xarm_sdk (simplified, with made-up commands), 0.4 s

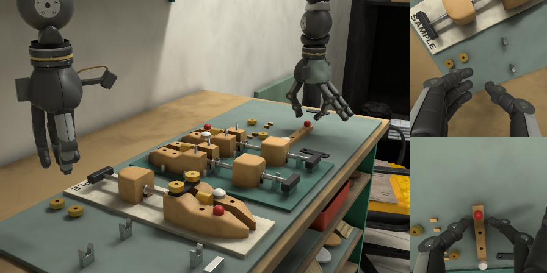R 453 -344 960, 0 1 -100, -100 0 0, 30, tips 0 -25 145, 23 103 129, 0 23 146, -23 103 129. L 596 350 1039, 0 0 -100, -88 47 0, 20, tips 0 19 145, 23 -18 147, 0 -18 147, -23 -18 147. Base. Camera 52 790 1320, 51 -79 -34, -84 -54 1
right.set_servo_cartesian([453.0, -344.2, 960.5, 180.0, 0.4, -89.7])
right.set_gripper_position(205)
right.move_thumb(0.0, -25.1, 144.6)
right.move_index(23.0, 102.6, 129.2)
right.move_middle(0.0, 23.0, 146.4)
right.move_ring(-23.0, 102.9, 128.8)
left.set_servo_cartesian([596.0, 349.7, 1039.1, 179.9, 0.0, -117.9])
left.set_gripper_position(132)
left.move_thumb(0.0, 19.5, 144.8)
left.move_index(23.0, -18.1, 146.8)
left.move_middle(0.0, -17.8, 146.6)
left.move_ring(-23.0, -17.8, 146.8)
base.move(0.0, 0.0, 0.0)

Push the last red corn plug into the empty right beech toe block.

right.set_servo_cartesian([453.8, -344.4, 935.5, 179.9, 0.4, -89.7])
right.set_gripper_position(204)
right.move_thumb(0.0, -24.8, 144.6)
right.move_index(23.0, 102.7, 129.5)
right.move_middle(0.0, 23.1, 146.3)
right.move_ring(-23.0, 102.8, 128.9)
left.set_servo_cartesian([596.6, 349.6, 1038.8, 179.8, 0.0, -117.9])
left.set_gripper_position(131)
left.move_thumb(0.0, 19.2, 145.1)
left.move_index(23.0, -18.2, 146.8)
left.move_middle(0.0, -17.3, 146.9)
left.move_ring(-23.0, -17.9, 146.8)
